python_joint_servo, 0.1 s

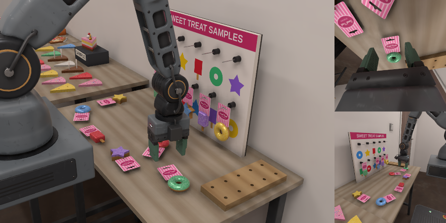R joints 7 41 124 1 15 -87, 410 -40 66, 0 0 -100, 98 -18 0, 66. Torso joints 542. Camera -63 -700 571, 52 73 -43, 82 -57 3
arm.servo_j([0.118, 0.708, 2.170, 0.017, 0.266, -1.525])
arm.gripper.move(0.066)
torso.move(0.542)

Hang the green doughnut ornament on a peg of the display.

arm.servo_j([0.116, 0.810, 2.130, 0.022, 0.203, -1.529])
